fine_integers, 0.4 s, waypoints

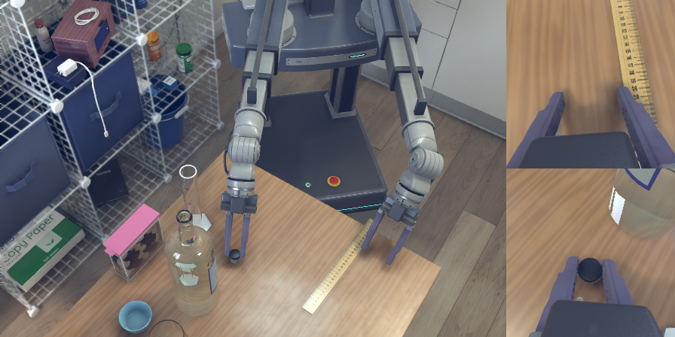R 750 -390 39, 67 -21 -72, -30 -95 0, 25. L 802 -56 26, 43 -47 -77, -74 -67 0, 56. Camera 1457 -468 1240, -61 10 -78, 17 99 0
75048,-39020,3858,27775,-4246,11273,2525,80160,-5557,2573,24942,-11003,8971,5600

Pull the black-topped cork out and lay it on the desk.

75048,-39019,3658,27780,-4248,11262,6125,78513,-6289,2573,24955,-11000,8966,5600
